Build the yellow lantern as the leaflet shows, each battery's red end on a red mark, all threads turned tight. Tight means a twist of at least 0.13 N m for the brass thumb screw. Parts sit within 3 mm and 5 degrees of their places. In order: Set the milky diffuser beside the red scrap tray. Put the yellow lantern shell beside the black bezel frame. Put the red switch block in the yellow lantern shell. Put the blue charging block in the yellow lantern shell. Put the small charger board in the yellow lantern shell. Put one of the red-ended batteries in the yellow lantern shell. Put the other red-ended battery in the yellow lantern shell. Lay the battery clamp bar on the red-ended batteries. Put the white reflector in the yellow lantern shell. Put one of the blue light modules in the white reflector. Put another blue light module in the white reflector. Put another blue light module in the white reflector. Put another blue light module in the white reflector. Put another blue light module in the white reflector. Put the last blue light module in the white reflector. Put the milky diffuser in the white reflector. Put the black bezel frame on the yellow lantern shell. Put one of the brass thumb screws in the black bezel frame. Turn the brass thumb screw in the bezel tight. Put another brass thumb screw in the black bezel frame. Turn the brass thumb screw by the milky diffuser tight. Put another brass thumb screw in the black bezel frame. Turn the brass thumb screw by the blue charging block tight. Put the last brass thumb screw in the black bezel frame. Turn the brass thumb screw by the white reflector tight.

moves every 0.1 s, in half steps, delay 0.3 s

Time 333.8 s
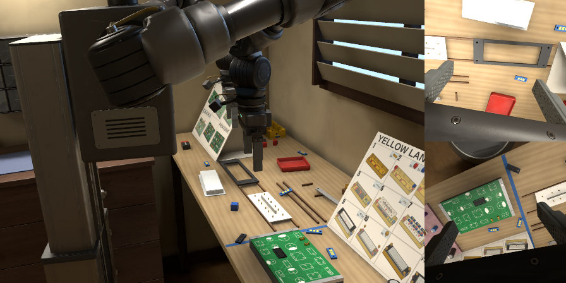C519 R519598495500600500489500599110e550498452 L511606610500600500489500599110e471496633

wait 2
L499498503
L497496507502504499500
L493492512503506501500
L489490515504508499500
L485488520504510499500
L483488524504512499500e472492502
L480486528504514499500
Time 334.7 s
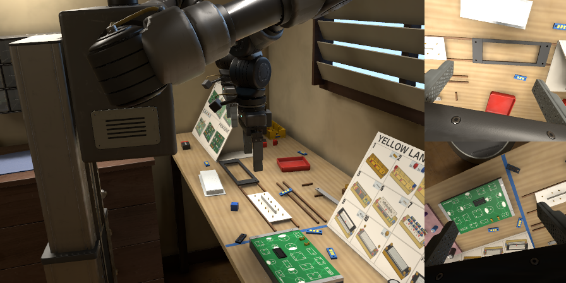C519 R519598495500600500489500599110e550498452 L511605612500600501491499600110e469496633

L477484530506516501500
L474484530506520501500
L470484530506522501500
L469486529506524501500e456502503
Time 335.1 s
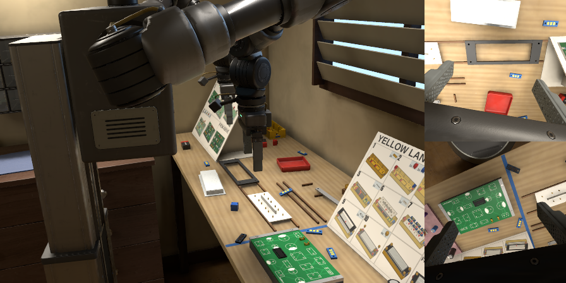C519 R519598495500600500489500599110e550498452 L508603617501600504499496600110e463494634

L466488525504524502500e452506504
L464490522504526502500e452512504
L463494520502528503500e452512504
L465496517502530503500e450518505
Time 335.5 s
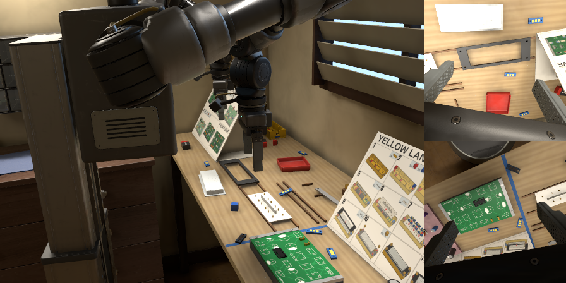C519 R519598495500600500489500599110e550498452 L503601622501600506512493599110e457494634

L466500514501532504500e455524504
L468504507499534503500e456528503
L471506503499536503500e459530504
L472510498498538504500e462534504
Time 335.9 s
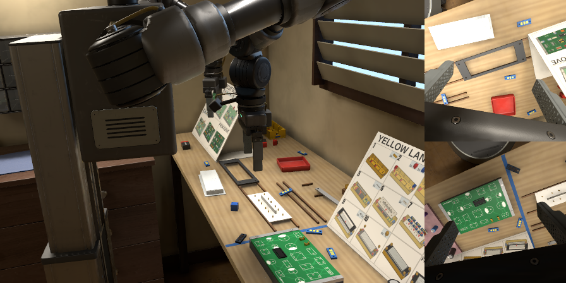C519 R519598495500600500489500599110e550498452 L496599626501600508530492595110e447496635

L477510494498538504500e467536505
L480512492495540503500e469538504
L485512489497540502500e478536503
L488514486497542502500e481538504
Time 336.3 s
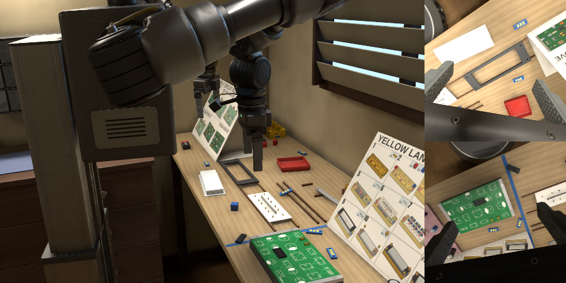C519 R519598495500600500489500599110e550498452 L490601626501600507554494584110e438503636

L491514484497542502500e488540503
L496512483497540502500e489538505
L497512485497540502500e493536505
L500510486497538502500e498532504
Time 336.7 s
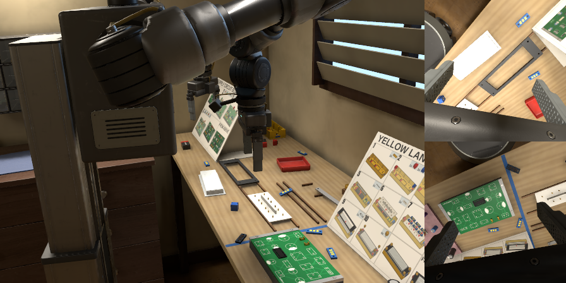C519 R519598495500600500489500599110e550498452 L487603625501600504572497570110e434508636

L503510486496538501500e499528503
L503508486498534501500e502526503
L504504488498532501500e502522503
L504504488498528501500e507520503
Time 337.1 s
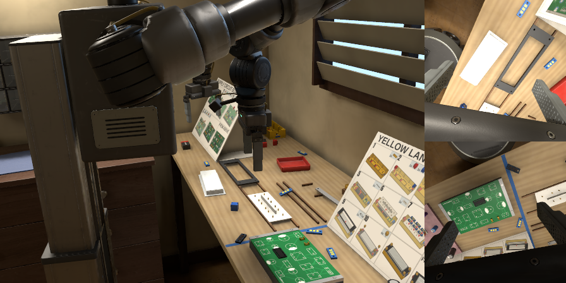C519 R519598495500600500489500599110e550498452 L487605622500600501589499546110e433516637

L505504489498526501500e505516504
L504504492500522500500e502512503
L504502495500518500500e502512503
L502500496500514500500
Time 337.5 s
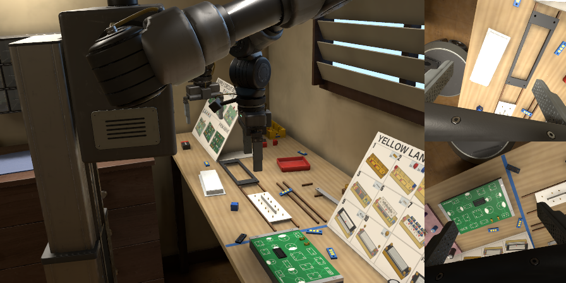C519 R519598495500600500489500599110e550498452 L488606619500600500596500527110e434520638

L502500496500510500500
hold
hold
hold
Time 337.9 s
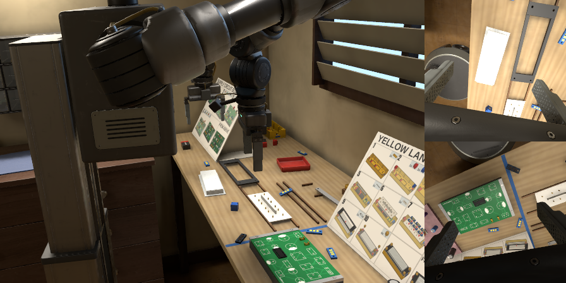C519 R519598495500600500489500599110e550498452 L488607618500600500599500517110e434521638

L500500500
R499510498e500510500 L500508500e500512500
R499524498e500524500 L500522500e500526500
R499540498e500540500 L500540500e500540500
R500552500e501552502 L500554500e500548500
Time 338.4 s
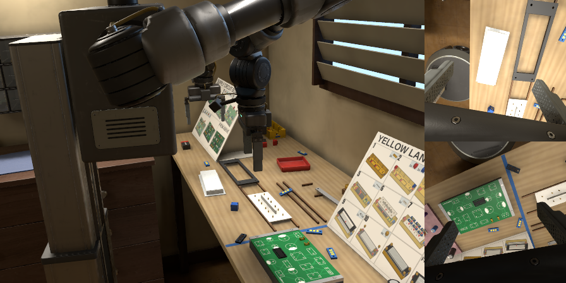C519 R519598495500600500489500599110e550498452 L488607618500600500599500515110e435522638

R500558500e501558502 L500560500e503550501
R500558500e501556502 L502556499e500550500
R500554500e500552500 L500552500e500550500
R500552500e500552500 L499550498e500552500
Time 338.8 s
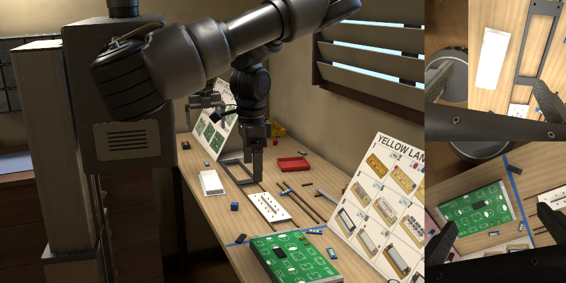C519 R519606495500600500489500599110e550504452 L488615618500600500599500515110e435528638

R502550499e500552500 L499550498e500552500
R500546500e500548500 L500548500e500550500
R500546500e500546500 L502546499e500548500
R500546500e500546500 L500546500e500548500
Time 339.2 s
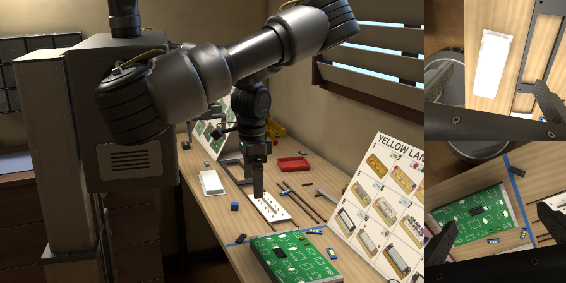C519 R519617495500600500489500599110e550517452 L488626618500600500599500515110e435540638

R500544500e499544498 L499544498e497546499
R500534500e498536497 L500534500e494546499
R500518500 L500518500e497530499
hold
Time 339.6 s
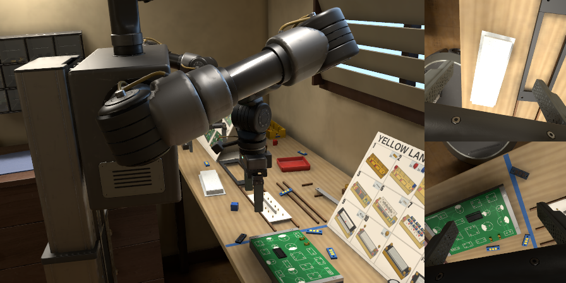C519 R519626495500600500489500599110e550526452 L488635618500600500599500515110e435549638

hold
hold
hold
L499526498500500500482
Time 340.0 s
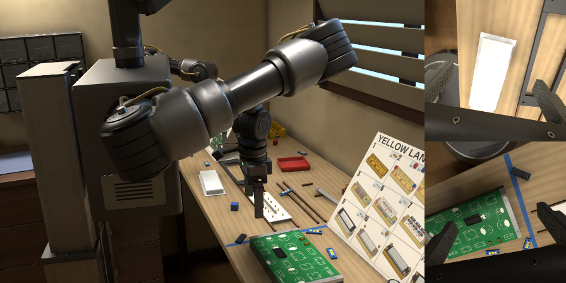C519 R519628495500600500489500599110e550528452 L488637618500600500599500515110e434553638

L499550498500500500470
L499560498
L500550500
L500528500
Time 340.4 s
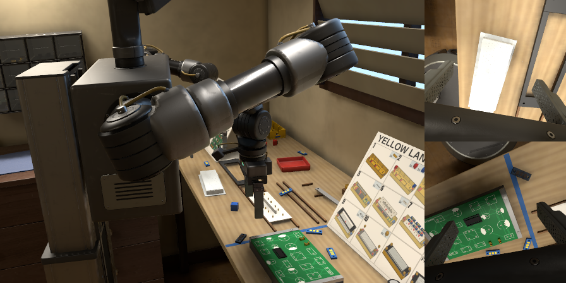C519 R519628495500600500489500599110e550528452 L488640618500600500599500515110e435553638

L499512498
hold
hold
hold
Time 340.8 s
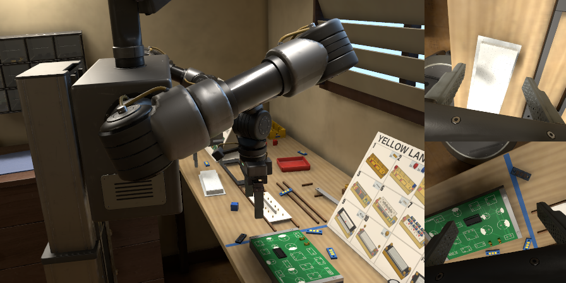C519 R519628495500600500489500599110e550528452 L488648618500600500599500515080e438554638

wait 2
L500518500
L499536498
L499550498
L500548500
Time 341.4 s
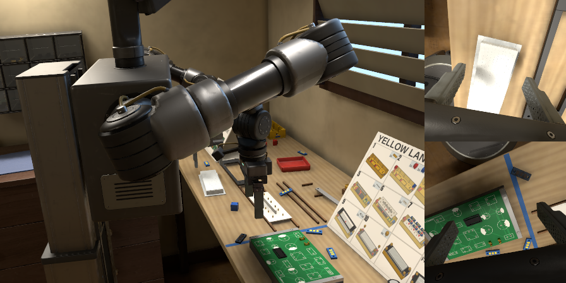C519 R519628495500600500489500599110e550528452 L488649618500600500599500515080e438554638

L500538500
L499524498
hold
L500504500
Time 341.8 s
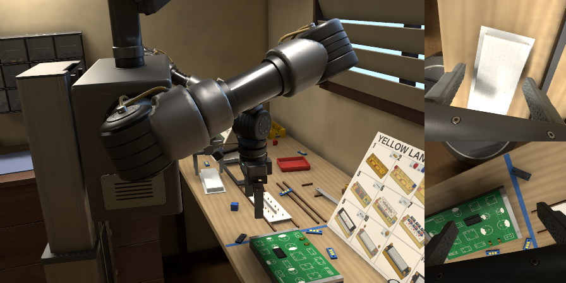C519 R519628495500600500489500599110e550528452 L488658618500600500599500515080e441556639

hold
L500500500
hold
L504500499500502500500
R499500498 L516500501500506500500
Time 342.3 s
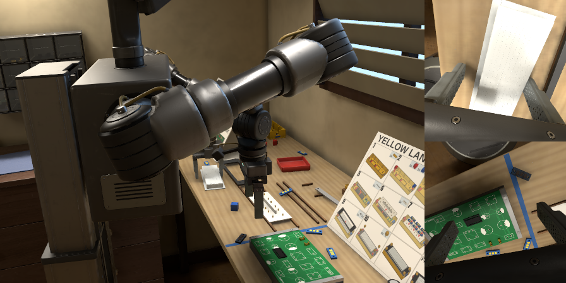C519 R519628495500600500489500599110e550528452 L488659618500600500599500515080e442556639

L518500502499508498500
hold
hold
L500498500
hold
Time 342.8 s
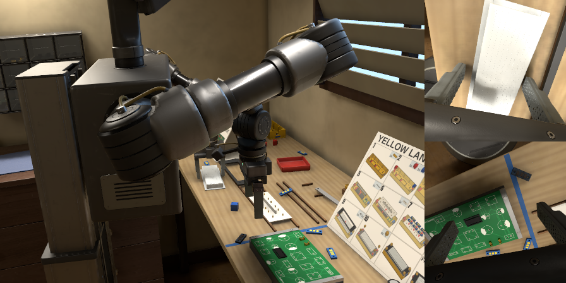C519 R519628495500600500489500599110e550528452 L490659618500600500599500512080e443557639

L502500499500500500460
L500500500501500502460
L500500500500500500460
L500498500500500500460
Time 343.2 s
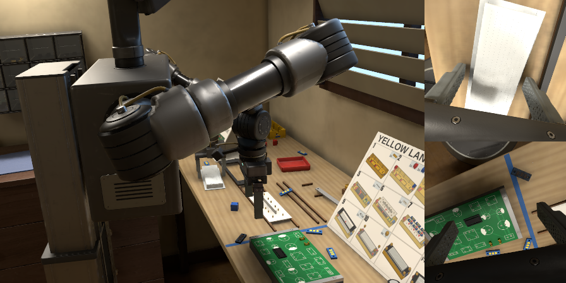C519 R519628495500600500489500599110e550528452 L491659618501600500599499511080e443557639

L500500500500500500460
L499500498500500500490
L500500500500500500490
L500500500500500500490
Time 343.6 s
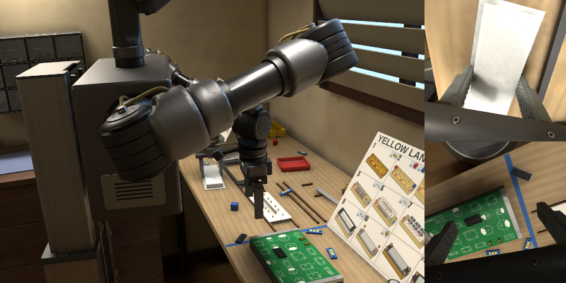C519 R519628495500600500489500599110e550528452 L491659618500600500599500511057e443557639

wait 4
L499474498
L502448499500498500500
L506418498500496500500
L519410496500490500500
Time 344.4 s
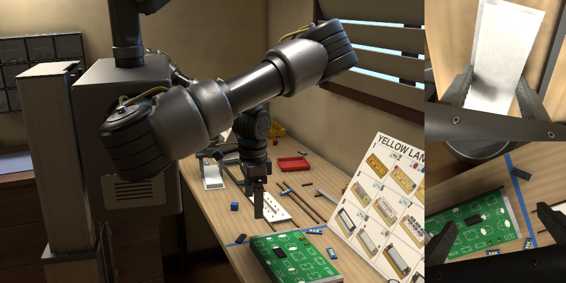C519 R519628495500600500489500599110e550528452 L491658618500600500599500511057e443557639

L547424494501474502500
L579450492499458503500
L604476489499446503500
L611492489498440501500
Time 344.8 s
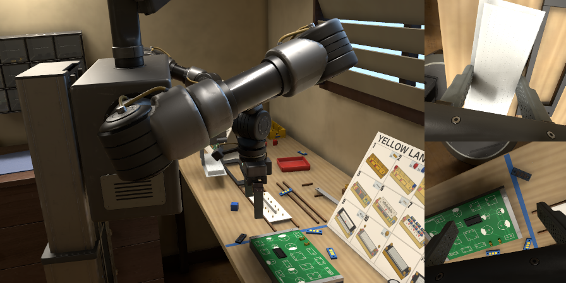C519 R519628495500600500489500599110e550528452 L494643618501600500598499518057e441554639

L615498487500438500500e613518495
L612498486502438499500e613506488
L615498487502438499500e614494482
L614500485502438499500e611484477
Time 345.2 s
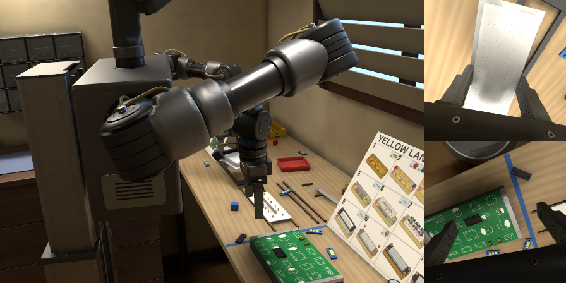C519 R519628495500600500489500599110e550528452 L514640616500600499585501552057e460559639

L612500486500438500500e606474471
L613498488500438500500e606468464
L613498488500438500500e606464456
L613500488502438499500e606462446
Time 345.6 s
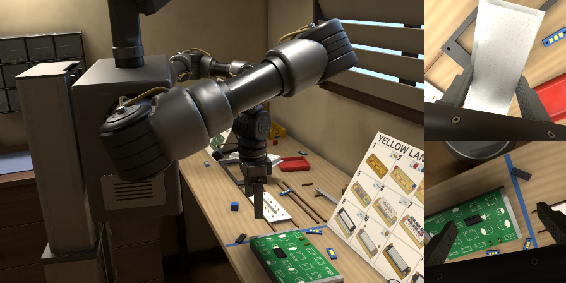C519 R519628495500600500489500599110e550528452 L535640614500600499558501582057e481557635

L613498488502438499500e601470443
L613498488502438499500e598486438
L612498486502440499500
L607506487502440499500
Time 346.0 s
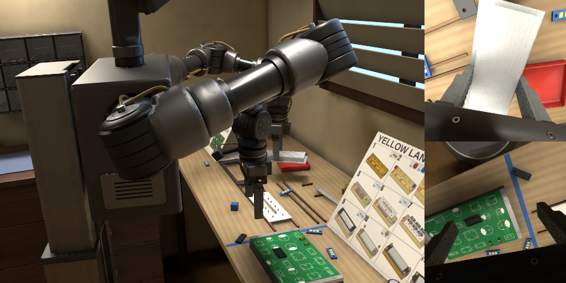C519 R519628495500600500489500599110e550528452 L556640612500600499520501598057e501550625

L593524490502450499500
L569546491500462500500
L538562496500478500500
R500500500 L514566500
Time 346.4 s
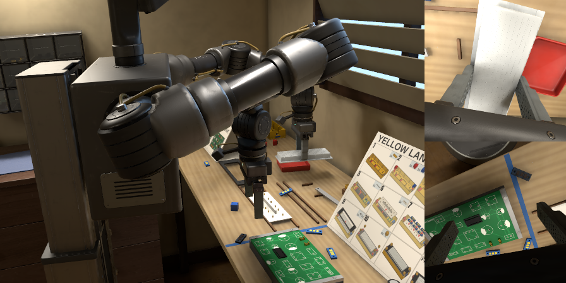C519 R519628495500600500489500599110e550528452 L576641609500600500483500598057e519552612

L500560500
L497548499
L499528498
hold
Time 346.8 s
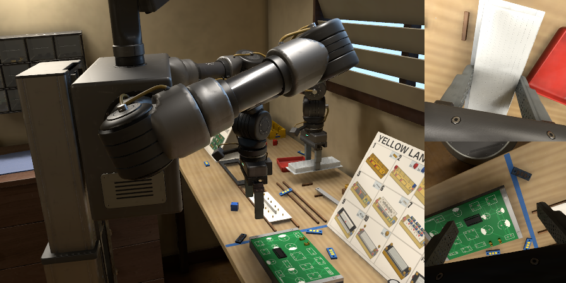C519 R519628495500600500489500599110e550528452 L581651609500600500473500596057e525559605

hold
hold
hold
L498502501
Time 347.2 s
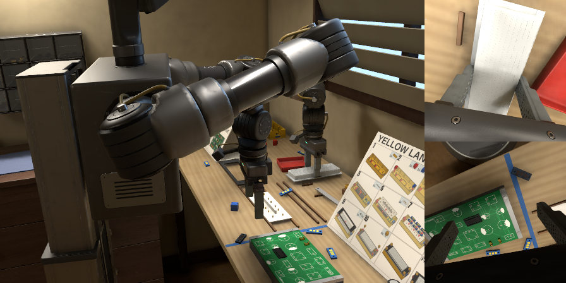C519 R519628495500600500489500599110e550528452 L581657609500600500473500596057e525563604

L499506503
L499510503
L500510500
L499510498
L499508498499502498500
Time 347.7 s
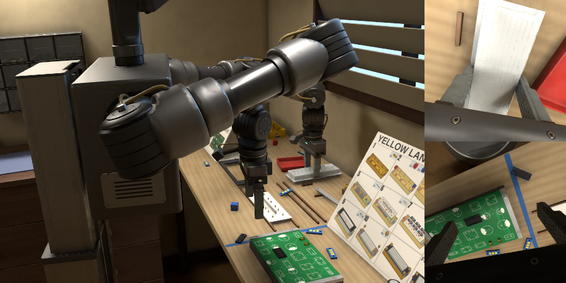C519 R519628495500600500489500599110e550528452 L581657609500600500473500596057e525564604

L500506500
hold
L500502500
hold
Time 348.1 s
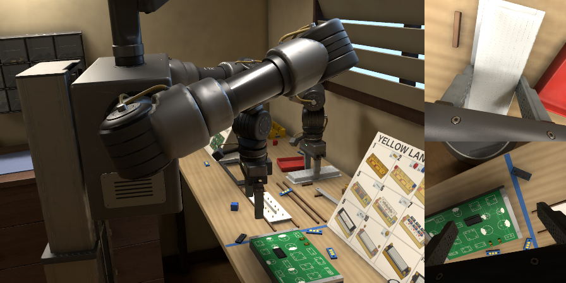C519 R519628495500600500489500599110e550528452 L581659609500600499474501597057e525565604

hold
L499504498
hold
hold
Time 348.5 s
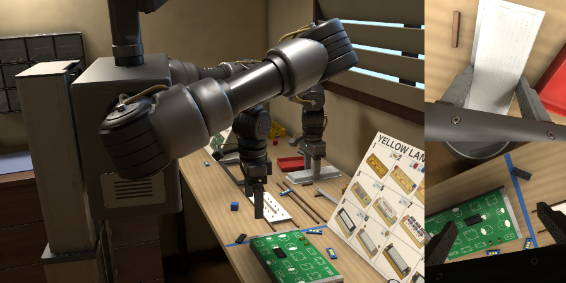C519 R519628495500600500489500599110e550528452 L581659609500600500474500597057e525565604

L500500500500500500500
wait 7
L500500500500500500510
L500500500500500500509
hold
hold
hold
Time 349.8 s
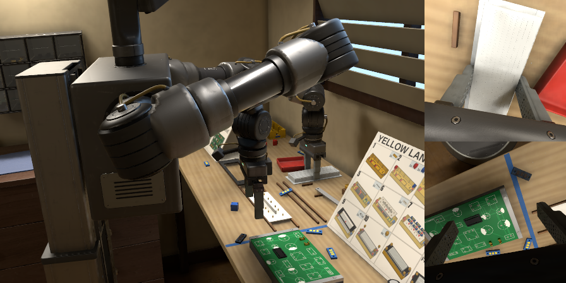C519 R519628495500600500489500599110e550528452 L581659609500600500474500597057e525565604

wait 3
L499478498498500501500
L499454498
L498424497500502500500
L494408492500508500500
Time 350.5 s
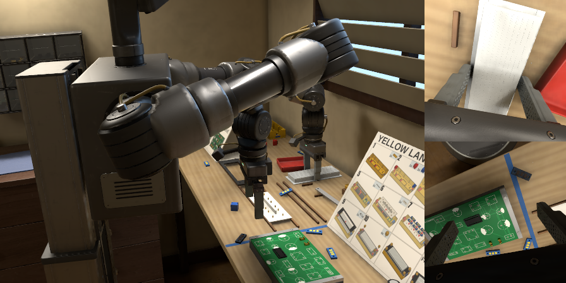C519 R519628495500600500489500599110e550528452 L581659609500600500474500597066e525565604

L490402478500522500500e483426521
L481404462500536500500e479418522
L473414446500550500500e476414519
L464424437500558500500e479424512
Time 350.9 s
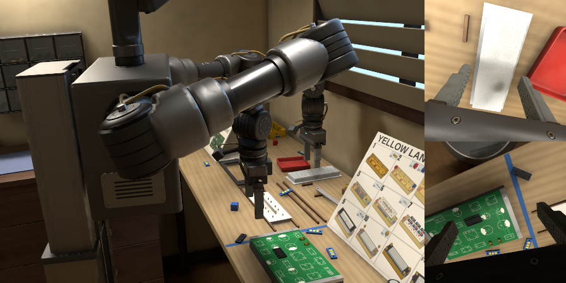C519 R519628495500600500489500599110e550528452 L581645608500600499477501597066e523558607

L461432429498566501500e480436509
L460432431499566503500e482438502
L457430430501564502500e483436500
L453426431500560500500e478434500
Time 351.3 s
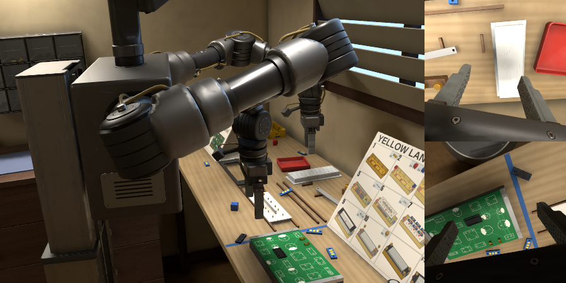C519 R519629495500600500489500599110e550528452 L575628597501600500515500599066e518540611

L444422429498554501500e474428498
L436418432498546501500e469422494
L428414433499538503500e465424495
L421410438500530500500e457418493
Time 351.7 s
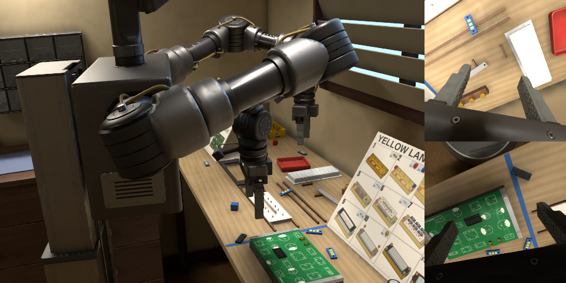C519 R519628495500600500489500599110e550528452 L567617586501600500548500588066e515531611

L416408441498520501500e452422494
L412410446498514501500
L417420453e452442497
L427430460499504503500e452438490
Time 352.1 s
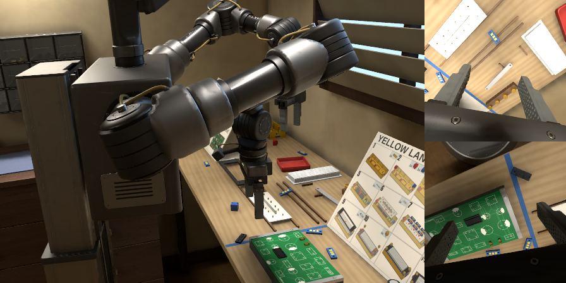C519 R519628495500600500489500599110e550528452 L554601574501600500567499574066e509517611

L446448471e462448487
L464464479499502503500
L482482488
L494492495
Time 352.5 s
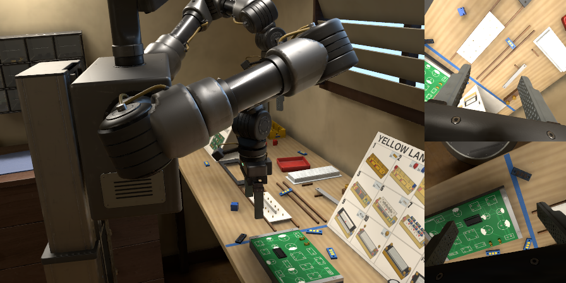C519 R519628495500600500489500599110e550528452 L538585565501600500571500571066e497502610

hold
hold
hold
hold
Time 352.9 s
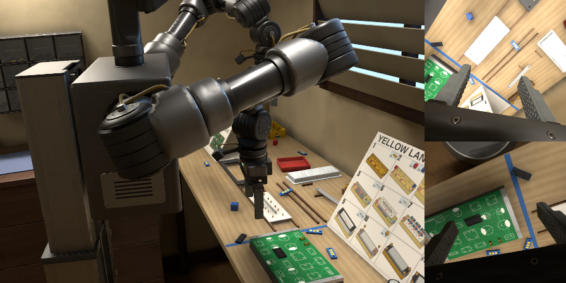C519 R519628495500600500489500599110e550528452 L536583564500600500571501571066e495500609

hold
B500500504
B500500510
B500500519
B500500527
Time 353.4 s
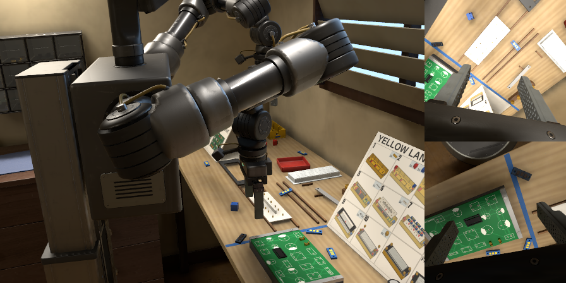C519 R519628495500600500489500599110e550528452 L536583564500600500571501571066e495500609

B500500535
L497500502 B500500542
R498500501 B500500548
L498500501 B500500555
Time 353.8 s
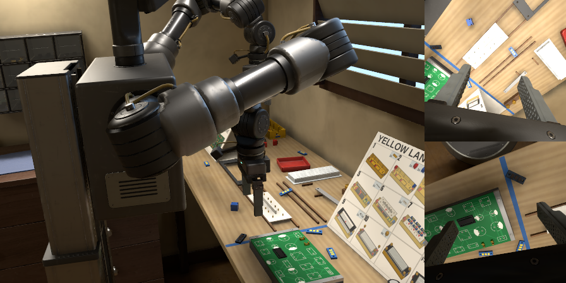C519 R518628499500600500483500599110e551528457 L531583569499600500567501575066e489500611

B500500561
B500500567
B500500572
R498500501 B500500577
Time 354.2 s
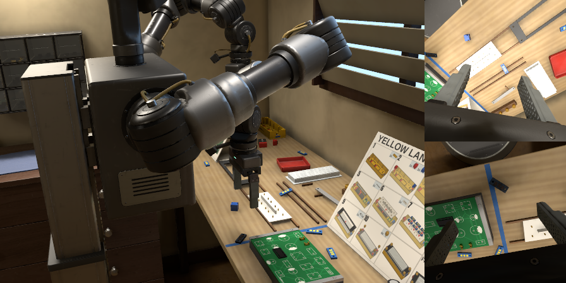C519 R514629510500600500469500595110e553528472 L516583581500600499555501583066e470500617

L497500499 B500500581
B500500584
B500500586
B500500587
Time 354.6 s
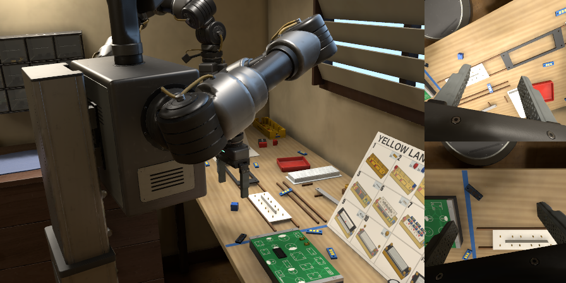C519 R504629527500600500447500585110e550528501 L490583596500600499534501594066e434500620

B500500590
B500500590
B500500589
B500500587
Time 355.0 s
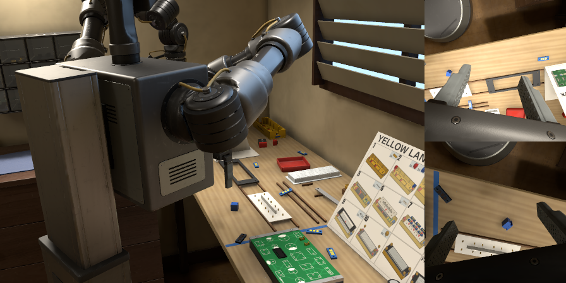C519 R490629541500600500428500569110e541528527 L459583604500600499510501600066e399500613

B500500585
B500500583
B500500579
B500500575
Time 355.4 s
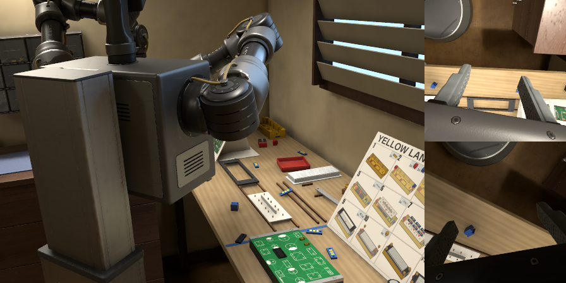C519 R475629550500600500415500552110e530528545 L431583605500600499488501599066e374500603

B500500571
B500500566
B500500560
B500500554
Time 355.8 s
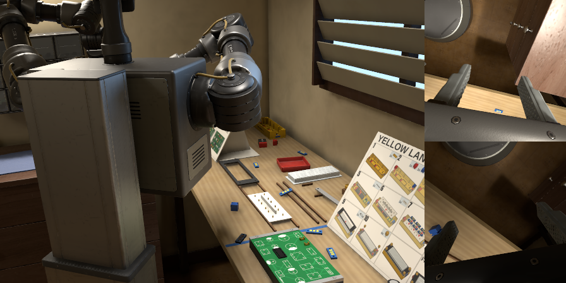C519 R457629556500600500404500530110e508528567 L400583598500600499464501593066e342500579

L503498501 B500500546
R503498501 B500500540
B500500532
L503500501 B500500525
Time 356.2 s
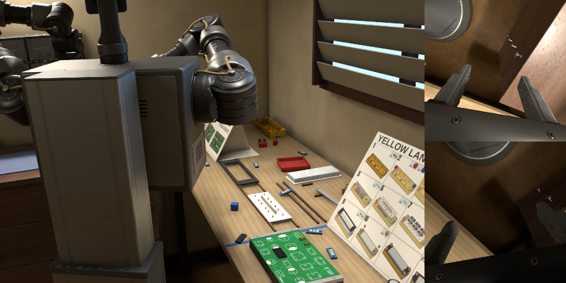C519 R444629557500600500401500514110e493528576 L382583590500600499449501586066e328500562

B500500516
L503500501 B500500509
R503500501 B503500503
B512500500
